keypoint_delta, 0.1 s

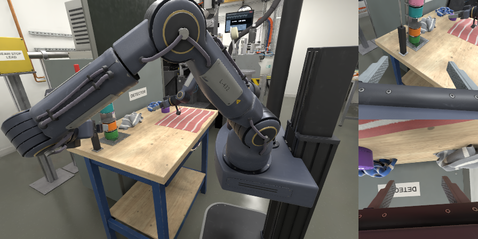R -156 341 1107, -79 41 46, -50 0 -87, 86. L -304 214 474, -16 39 91, 99 0 17, 110. Base. Camera 1247, -1 37 93, 100 3 0

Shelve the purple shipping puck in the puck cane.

R512500542504500505498500499 L500500500
